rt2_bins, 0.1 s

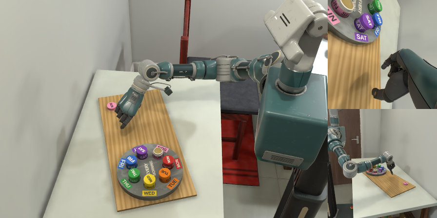R 584 -130 80, 38 -2 -93, 6 100 1, 34, tips 15 13 124, 15 80 125, 6 44 74, -10 40 66, -22 39 60. Base. Camera 185 805 1110, 18 -70 -69, -96 -26 1

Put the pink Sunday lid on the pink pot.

0 140 115 126 128 128 122 164 128 128 128 128 128 128 128 128 128 128 128 128 128 128 128 128 128 128
